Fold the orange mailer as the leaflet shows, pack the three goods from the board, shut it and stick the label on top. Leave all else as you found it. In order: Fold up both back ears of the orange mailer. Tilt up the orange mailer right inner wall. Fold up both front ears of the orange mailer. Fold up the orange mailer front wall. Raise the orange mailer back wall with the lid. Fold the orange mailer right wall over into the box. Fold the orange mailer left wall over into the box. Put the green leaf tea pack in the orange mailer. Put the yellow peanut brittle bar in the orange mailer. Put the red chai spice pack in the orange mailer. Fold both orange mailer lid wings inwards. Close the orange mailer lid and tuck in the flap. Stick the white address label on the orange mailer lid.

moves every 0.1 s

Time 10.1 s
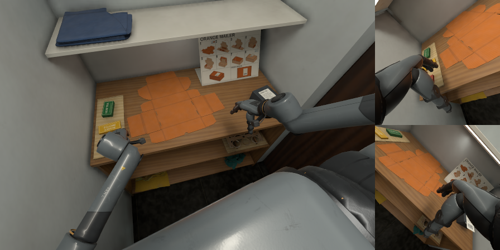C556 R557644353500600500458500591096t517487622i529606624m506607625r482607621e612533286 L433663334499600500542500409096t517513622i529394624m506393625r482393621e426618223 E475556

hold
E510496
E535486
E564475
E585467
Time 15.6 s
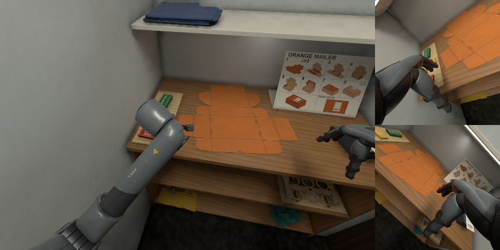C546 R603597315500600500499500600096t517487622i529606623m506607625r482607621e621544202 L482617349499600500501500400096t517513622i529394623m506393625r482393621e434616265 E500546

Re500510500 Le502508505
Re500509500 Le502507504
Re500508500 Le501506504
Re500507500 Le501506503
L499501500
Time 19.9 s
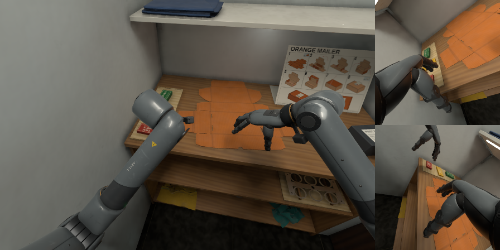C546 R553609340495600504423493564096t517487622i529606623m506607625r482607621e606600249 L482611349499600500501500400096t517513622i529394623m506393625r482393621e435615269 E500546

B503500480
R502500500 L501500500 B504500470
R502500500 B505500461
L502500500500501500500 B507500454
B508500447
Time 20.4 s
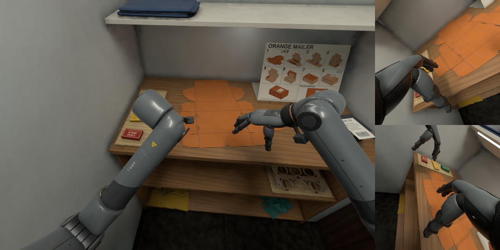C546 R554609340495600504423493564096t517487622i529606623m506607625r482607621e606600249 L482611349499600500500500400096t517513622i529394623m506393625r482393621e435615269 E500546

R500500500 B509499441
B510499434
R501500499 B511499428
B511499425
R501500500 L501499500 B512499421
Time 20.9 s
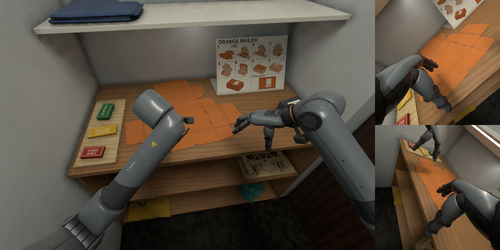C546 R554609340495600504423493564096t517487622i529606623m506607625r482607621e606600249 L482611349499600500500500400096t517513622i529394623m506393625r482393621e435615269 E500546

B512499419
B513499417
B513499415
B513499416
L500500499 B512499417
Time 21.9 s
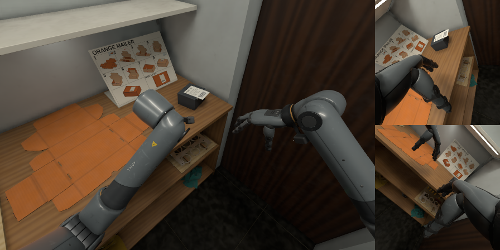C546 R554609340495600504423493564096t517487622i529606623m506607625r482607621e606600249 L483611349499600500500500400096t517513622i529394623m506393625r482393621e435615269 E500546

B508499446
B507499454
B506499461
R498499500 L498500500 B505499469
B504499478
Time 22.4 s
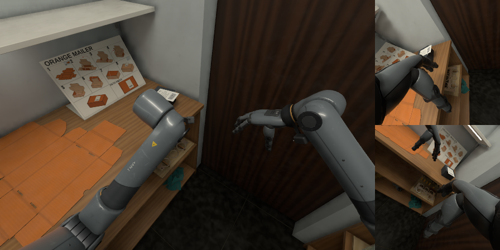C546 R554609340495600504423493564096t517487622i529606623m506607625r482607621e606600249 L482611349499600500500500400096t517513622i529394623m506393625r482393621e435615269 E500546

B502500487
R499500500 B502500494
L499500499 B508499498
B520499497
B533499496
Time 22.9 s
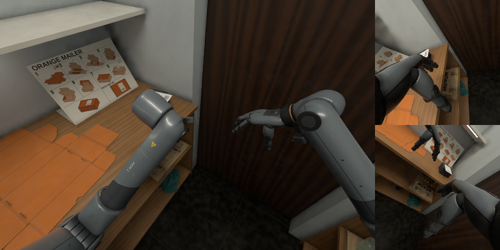C546 R554608341495600505423493564096t517487622i529606623m506607625r482607621e607600251 L482610350499600501500501400096t517513622i529394623m506393625r482393621e435615270 E500546

B545500497
B555500496
B560500493
B563499489
B561499489
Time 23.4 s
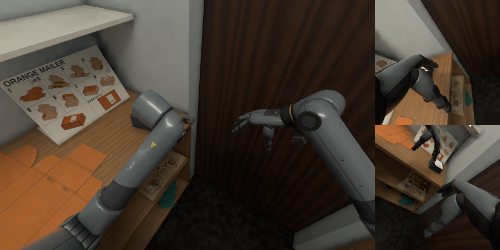C546 R554609340495600504423493564096t517487622i529606623m506607625r482607621e607600249 L482611349499600500500500400096t517513622i529394623m506393625r482393621e435615269 E500546

B558499491
B550500494
B541500495
B529500496
B515500497
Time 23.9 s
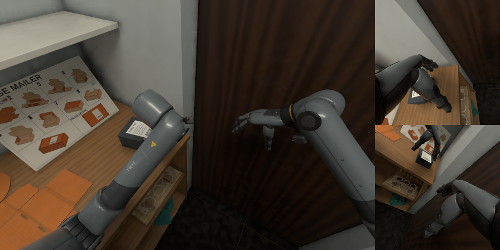C546 R554609340495600504423493564096t517487622i529606623m506607625r482607621e606600248 L482611349499600500500500400096t517513622i529394623m506393625r482393621e435615268 E500546

B504500502
B499500507
B498500516
B498500526
R498501502 L498501502500499500500 B498500535
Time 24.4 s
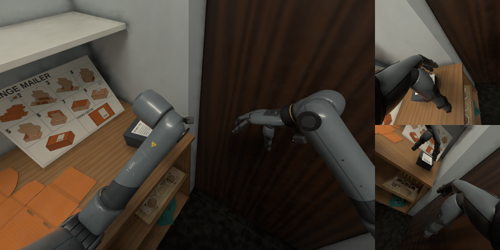C546 R553609340495600505423493564096t517487622i529606623m506607625r482607621e606600250 L482611349499600500500500400096t517513622i529394623m506393625r482393621e435615269 E500546

B497500543
B497500551
B496500559
L499500499 B496500565
R499500501 L499500500 B496500570
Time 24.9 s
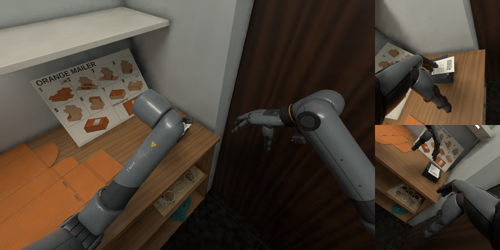C546 R553609340495600504423493564096t517487622i529606623m506607625r482607621e606600250 L482611349499600500501500400096t517513622i529394623m506393625r482393621e435615269 E500546

B496500575
B496500578
B495500582
B495500583
B495500584
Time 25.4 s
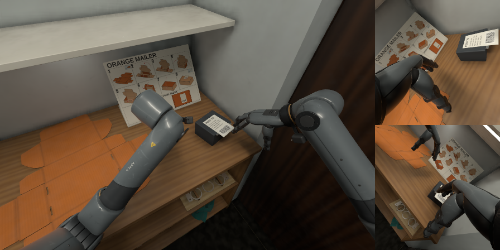C546 R553609340495600504423493564096t517487622i529606623m506607625r482607621e606600250 L482611349499600500501500400096t517513622i529394623m506393625r482393621e435615269 E500546

B495500584
B495500583
B496500580
B496500576
B496500571
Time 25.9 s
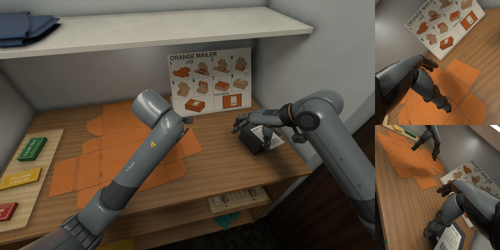C546 R553609340495600504423493564096t517487622i529606623m506607625r482607621e606600250 L482611349499600500501500400096t517513622i529394623m506393625r482393621e435615269 E500546

B496500565
B496500559
B497500553
B497500546
R501500500 B498500537
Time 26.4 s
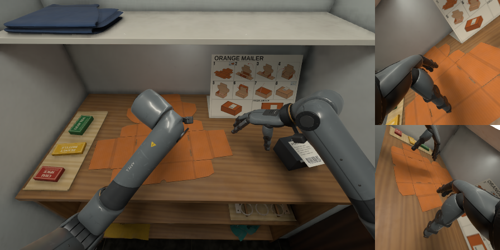C546 R553609340495600504423493564096t517487622i529606623m506607625r482607621e606600250 L482611349499600500501500400096t517513622i529394623m506393625r482393621e435615269 E500546

L501500500 B498500529
B499500520
R501500499 B499500511
L501500500
hold
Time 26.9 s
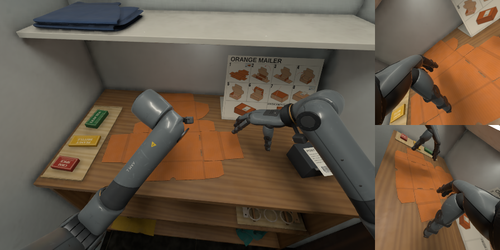C546 R553609340495600504423493564096t517487622i529606623m506607625r482607621e606600249 L482611349499600500501500400096t517513622i529394623m506393625r482393621e435615269 E500546

R501500500
hold
hold
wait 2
Lm500512501r501507501
Lm500543489r503532498
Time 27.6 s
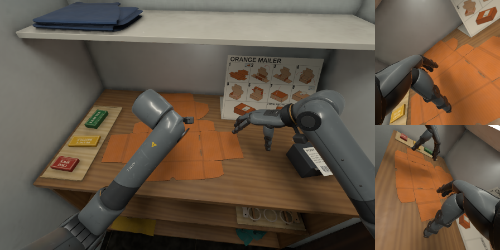C546 R554609340495600504423493564096t517487622i529606623m506607625r482607621e606600249 L482611349499600500501500400096t517513622i529394623m506395625r482394621e435615269 E500546

Li500501500m500559465r505561475
Lm500546455r504558450
Lm500522464r502534452
hold
Lm500502493r500501491
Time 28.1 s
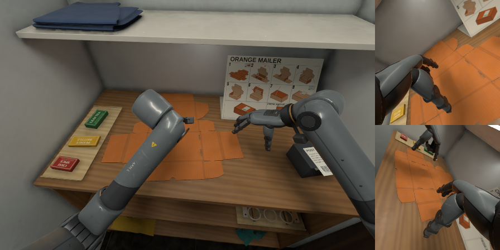C546 R554609340495600504423493564096t517487622i529606623m506607625r482607621e606600249 L482611349499600500501500400071t517513622i529395624m506455579r487460572e435615269 E500546

Lm500501496r500500495
Rm500499500
Rm500488501r501494501
Rm500457489r503467498 Lm500500499
Ri500499500m500441465r505439475
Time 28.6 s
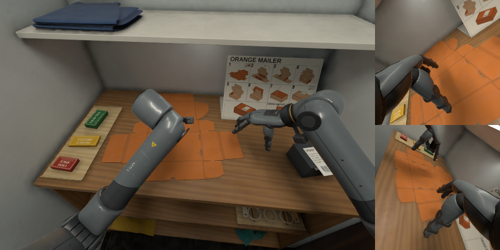C546 R554609340495600504423493564095t517487622i529606623m506592625r483597622e606600249 L482611349499600500501500400071t517513622i529395624m506456575r487460567e435615269 E500546

Rm500454455r504444454
Rm500478464r502467450
Rr500491471
Rm500498493
Rm500499496r500500495
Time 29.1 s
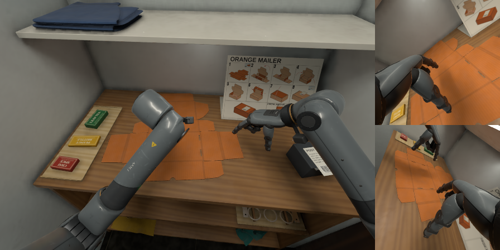C546 R554609340495600504423493564071t517487622i529605624m506544578r487540571e606600249 L482611349499600500501500400071t517513622i529395624m506456575r487460567e435615269 E500546

R497502506500498500500t500505501i499490501r500500496 L494502505501506500500t500495501i499510501
R490506520500494501500t500510502i499485501 L483505515502517499500t500490502i499515501
R484509532501491501500t500511501i499484497m500500499 L473508524503526499500t500489501i499516497
R482511536501490501500t500511500i499487490 L469510528503530498500t500489500i499513490
R482511535501490501500t500511495i499488485 L468510528503531498500t500489495i499512485
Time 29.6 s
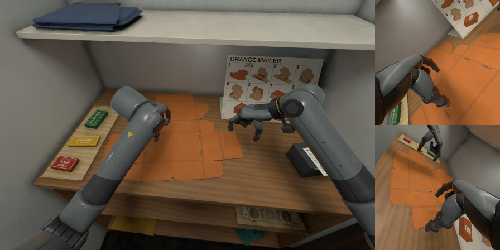C546 R548612351493600504417492554050t517499623i527586621m506544575r487540567e602599261 L473614358501600503467503405049t517501623i527414621m506456575r487460567e425613268 E500546

R483510534501490501500t500513488i500496493 L470509527504530498500t500487488i500504493
R484510534501490501500t500512485i500496493 L470508527504530498500t500488485i500504493
R484510534501490501500t500509496i500496499m500500499r500500499 L470508527503530497500t500491496i500504499m500500499r500500499
R482511535501490501500t500497502i500499498m500499500r500500499 L469509529502530497500t500503502i500501498m500501500
R481511536501491501500t500501497i500500499m500500501r500501500 L468509530502528498500t500499497i500500499m500500501
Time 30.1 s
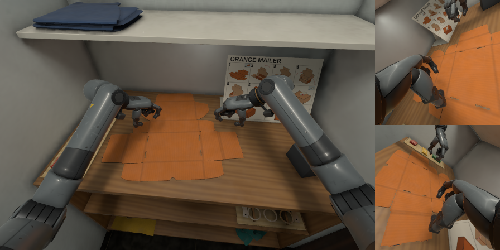C546 R539618370491600503408490538030t517514614i527577610m506544574r487540566e592594280 L457619372507600505422508437030t517486614i527423610m506456574r487460566e414604276 E500546

R482512536501492500500t501506496i500495498m500500499r500500499 L468510529502524498500t501494496i500505498m500500499r500500499
R483515535501494500500t500500497i500500499m500501500r500500501 L469513528501519499500t500500497i500500499m500499500r500500501
R485521532501496500500t500501499i500499499 L472519526500514500500t500500499i500501499
R488529528501498500500t499498498i500503500r500500501 L476527522500508500500t499502498i500497500m500500501r500500501
R492535520 L483535515501504500500
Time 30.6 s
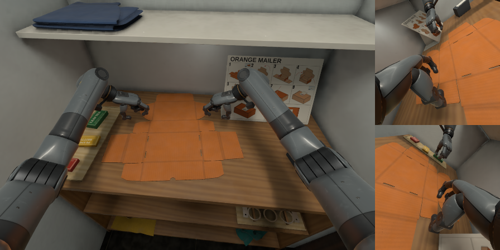C546 R531628388490599502404490528029t517515610i527577609m506544575r487540567e574585296 L441628387510599503407511465029t517485610i527423609m506456575r487460567e416588292 E500546

R496539511501500500500t500499498 L489538508t500500498
R499537504 L494536504
R500532501 L497532501500499501500
R500522500 L499522500
R500510500 L500511500
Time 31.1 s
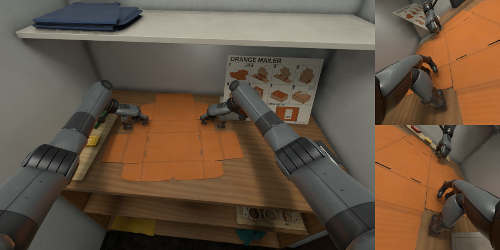C546 R529646391490599503404489527030t517515608i527578609m506544575r487540567e564583300 L438646389510599503407511466029t517485608i527422609m506456575r487460567e422584297 E500546

L500502500
R501500500
hold
R500500500
hold
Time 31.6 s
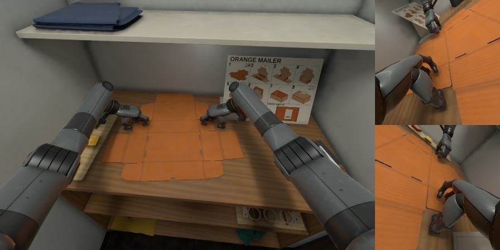C546 R529646391490599503404489527030t517515608i527578609m506544575r487540567e564583300 L438646389510599504407510466029t517485608i527422609m506456575r487460567e423584297 E500546

hold
R500501500 L500501500
R500502500 L500502500
R500503500 L501503500
L501503500
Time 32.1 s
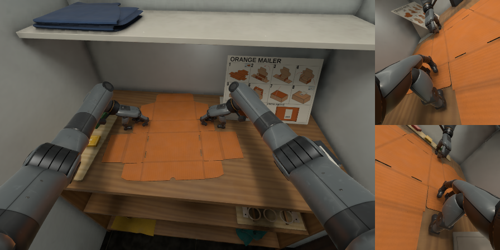C546 R529646392490599503404490528030t517515608i527578609m506544575r487540567e563582301 L438647389510599504407511466029t517485608i527422609m506456575r487460567e423584298 E500546

L500503501
L500504501
hold
hold
R496503501 L503504499
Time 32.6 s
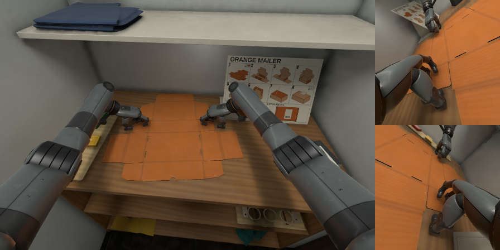C546 R529646392490599503404490527030t517515608i527578609m506544575r487540567e563582301 L438647390509599504407510466029t518485608i527422609m506456575r487460567e424583299 E500546

R493504502 L506504498
R492504501 L508504499t499501500
R492504500 L508504500
R493504500 L508504500
R494503500 L507504500
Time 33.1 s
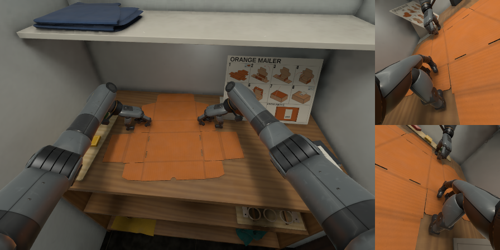C546 R526646392491599503404490528030t517514608i527578609m506544575r487540567e561582302 L440647389509600504407510466030t516486608i527422609m506456575r487460567e424585297 E500546

R495500500500500503500 L505501500500500497500t501499500
R496497500500500504500 L504497500501500496500
R496492500t501502500 L504492500501500496500t502498499
R495487499 L505488500500500498500t503497499
R492484499500500499500t501503499 L508485500499500502500
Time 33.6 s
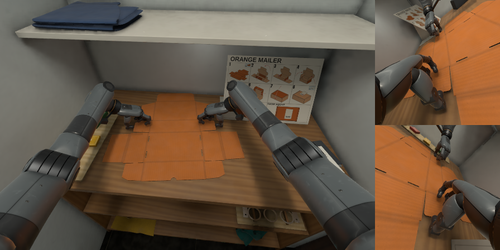C546 R526643391488599503405488528032t516512609i527578609m506544575r487540567e564583300 L441644389512599504407513466032t516488609i527422609m506456575r487460567e422587295 E500546

R490484499499500496500 L511484499498500505500
R486484500498500493500t502504498 L514485500497500507500t503496498
R483486500497500490500 L517488501496500509500
R480488500497500489500t503505497 L519490501496500510500t503495497
R481491500497501491500 L519492501496500509500
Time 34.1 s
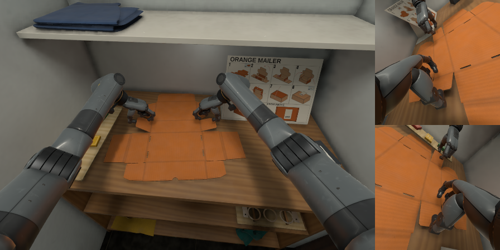C546 R520636392503600500404503528029t518516608i527578609m506544575r487540567e561581302 L447637389497600499406497466028t518484608i527422609m506456575r487460567e423586297 E500546

R499491503499505497500t500500499 L502490502499495503500
R512491502501509503500t499498501 L488490501502491496500t499502500
R524501501503511509500t499497501 L476502499504489491500t498503501
R527515501505510512500 L473515500505490489500
R521530502505507512500 L479529501506492489500t499502501
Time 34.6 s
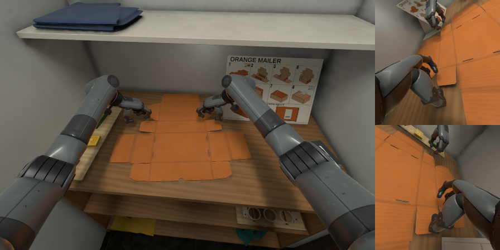C546 R527636393496600502409495541030t518515608i527578609m506544575r487540567e569586298 L440637390504600502412505453029t518484608i527422609m506456575r487460567e419590292 E500546

R510533502505505511500 L490532501506495489500
R496520500505503510500 L503520500505497490500
R486502499505501509500 L513502500505499492500
R485486500504499508500 L515486501506501492500
R489479502504498509500 L511479503505502492500
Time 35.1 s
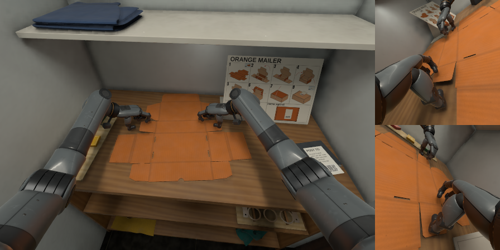C546 R524642393478597511413476544030t518515608i527578609m506544575r487540567e569593293 L443643390521597513417525451029t517485608i527422609m506456575r487460567e419595288 E500546

R490477502505499510500 L510478503505501490500
R488480500506500511500 L512479501506500489500
R487482499505502511500 L513482499506498490500
R484484498504504509500 L516483499506496491500
R481488499503505506500 L519488500504495494500
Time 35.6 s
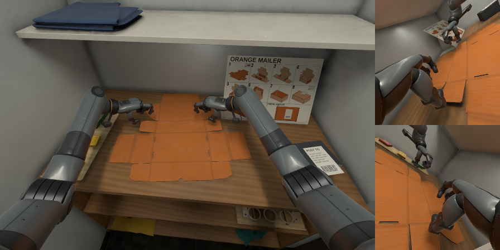C546 R517631394462590520420457542030t518515608i527578609m506544575r487540567e570597289 L450632391537590523423544453029t517485608i527422609m506456575r487460567e419600284 E500546

R478492500502507503500 L521493501502493497500
R477497501500509501500e496509492 L523497502500491499500
R477501501499511499500 L523501502498489501500
R479506501497513496500 L522506503496487504500
R480510502496515494500 L519510504495485506500
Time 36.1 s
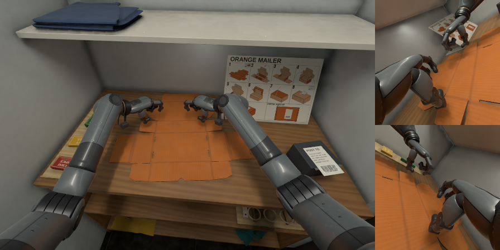C546 R505630394466590526429457556030t518515608i527578609m506544575r487540567e567602286 L461631393532590528433543439029t517485608i527422609m506456575r487460567e424606279 E500546

R485510502496513494500 L514510503495487505500
R491509502496510495500 L509509502496490504500
R494509502496509495500 L506508502496492504500
R494510501496509495500e492499502 L506509502495492505500
R494512501495509495500e494496504 L506512503494490505500
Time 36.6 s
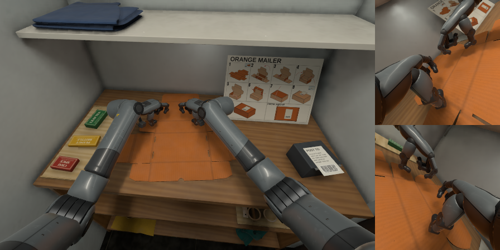C546 R500636395479595524439468572030t518515608i527578609m506544575r487540567e560603285 L466636394519595525443531424029t517485608i527422609m506456575r487460567e430608278 E500546

R496515502494510494500e494495506 L505515503494489505500
R497515502494510495500e493495506 L504515502494491504500e508500503
R499513502496508497500e494497504 L501514501495493503500e502499503
R499507501498504499500e497498502 L499508501498496502500e500499501
hold
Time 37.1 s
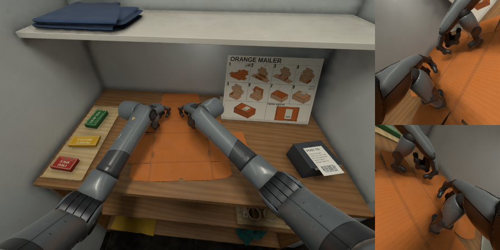C546 R499642396489598517448479583030t518515608i527578609m506544575r487540567e557601288 L467643395510598518454521414029t517485608i527422609m506456575r487460567e434608279 E500546

hold
hold
R502481498502493501500 L499480498502506499500
R505462497503487502500 L497461496503513498500
R512457495502484501500 L491456491502517499500
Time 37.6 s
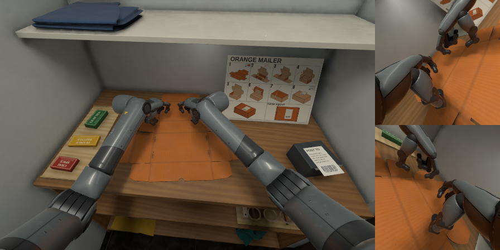C546 R501633395485597519439476576030t518515608i527578609m506544575r487540567e562600289 L467633394513597520444524421029t517485608i527422609m506456575r487460567e430607280 E500546

R519462492500482499500 L487462485500520501500
R528472487497482497500 L482472476497521503500
R537480483495483496500 L479478468495521505500
R544486478495484495500 L481485461495521506500
R547490475496485495500 L487491459495519505500
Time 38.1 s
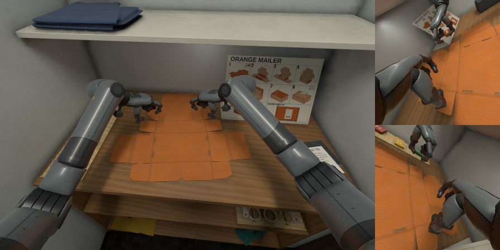C546 R519621386488599510418485555030t518515608i527578609m506544575r487540567e577593290 L457621378511599510418515445029t517485608i527422609m506456575r487460567e417602279 E500546

R549496473496485496500 L500499462496517504500
R548500473496484497500 L512506467497515503500
R548505473497483498500 L522517474498512501500
R547509473499483499500 L526526480499509500500
R544516474499484500500 L521535487499506500500
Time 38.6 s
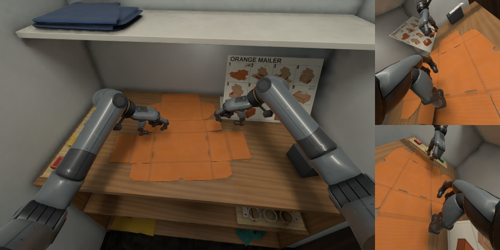C546 R544623371491600504405490529030t518515608i527578609m506544575r487540567e592592282 L466629363509599504407510464029t517485608i527422609m506456575r487460567e415606274 E500546

R538521476499485501500 L514539493499504499500
R528529481499488501500 L507527497500502499500
R520533488500492501500 L502510499
R510523493500496500500 L500501499
hold
